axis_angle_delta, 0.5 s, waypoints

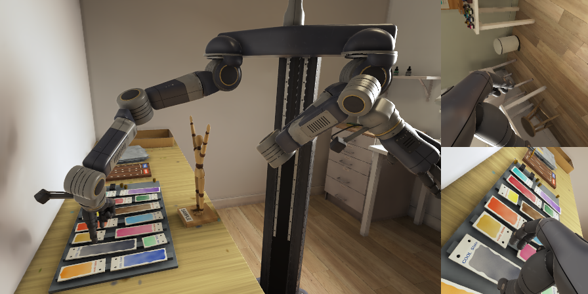R 466 -416 82, -3 -3 -100, -73 -68 4, 56, tips 15 11 124, 24 82 125, 6 83 125, -10 40 66, -21 39 59. L 200 345 311, -70 29 -65, -58 -76 29, 96, tips 15 12 123, 21 -106 124, 4 -106 125, -13 -107 122, -28 -104 102. Base. Camera 906 210 533, -86 -44 -27, -46 89 1

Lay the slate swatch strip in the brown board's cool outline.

right position: 0.0 -0.2 -0.1; rotation: 0.85 -0.52 0.12 0.3; gripper: 5.6; thumb: 0.0 0.0 0.0; index: 0.0 0.0 0.0; ring: 0.0 0.0 -0.1; little: 0.0 0.0 0.0
left position: 0.0 -0.2 0.1; rotation: 0.90 -0.39 -0.20 0.2
base: -0.1 -0.1 0.0
